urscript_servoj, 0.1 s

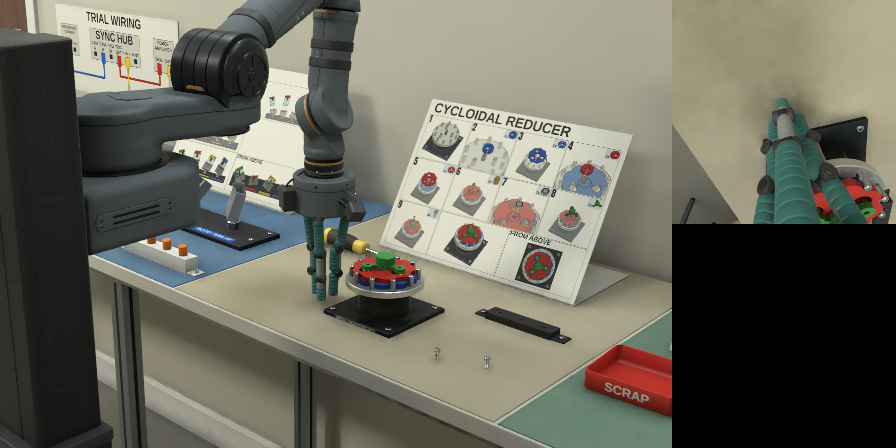R joints 18 -27 55 136 2 -13 -107, 452 -5 23, 1 1 -100, 86 51 1, 17. Torso joints 891. Base. Camera -650 -1079 655, 69 65 -32, 69 -72 1
servoj([0.3078, -0.4756, 0.9636, 2.3756, 0.0388, -0.2353, -1.8609])
rq_move(222)
set_torso([0.891])
set_base([0.000, 0.000, 0.0000])

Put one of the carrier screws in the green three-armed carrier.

servoj([0.3070, -0.4754, 0.9631, 2.3744, 0.0383, -0.2334, -1.8609])
rq_move(254)
